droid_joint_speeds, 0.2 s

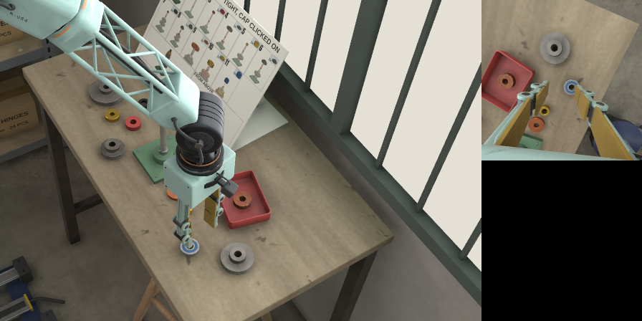R joints 34 54 84 1 41 -137, 785 -499 61, 2 0 -100, -97 -22 -2, 62. Torso joints 161. Camera 309 -1225 1379, 39 49 -78, 84 -54 7

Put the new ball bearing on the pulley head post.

[0.06, 0.02, 0.13, -0.03, -0.12, 0.51, 0.65, 0.000]
